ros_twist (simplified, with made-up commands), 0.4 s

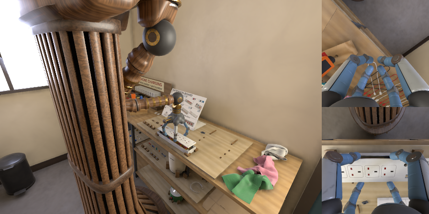R 407 -118 80, 1 2 -100, 84 55 2, 120, tips 0 -70 179, 69 -1 179, 0 70 179, -69 0 179. L 495 653 130, 0 0 -100, -98 18 0, 24, tips 0 22 179, 21 0 179, 0 -21 179, -22 0 179. Camera -393 -626 677, 72 58 -37, 63 -78 0

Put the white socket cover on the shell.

right_twist: {linear: {x: -0.001, y: 0.001, z: -0.043}, angular: {x: 0.00, y: 0.00, z: 0.00}}
right_gripper: {position: 0.105}
right_thumb: {thumb_x: 0.000, thumb_y: 0.000, thumb_z: 0.000}
right_index: {index_x: 0.000, index_y: 0.000, index_z: 0.000}
right_middle: {middle_x: 0.000, middle_y: 0.000, middle_z: 0.000}
right_ring: {ring_x: 0.000, ring_y: 0.000, ring_z: 0.000}
left_twist: {linear: {x: 0.001, y: 0.000, z: -0.001}, angular: {x: 0.00, y: 0.00, z: 0.00}}
left_gripper: {position: 0.024}
left_thumb: {thumb_x: 0.000, thumb_y: 0.000, thumb_z: 0.000}
left_index: {index_x: 0.000, index_y: 0.000, index_z: 0.000}
left_middle: {middle_x: 0.000, middle_y: 0.000, middle_z: 0.000}
left_ring: {ring_x: 0.000, ring_y: 0.000, ring_z: 0.000}
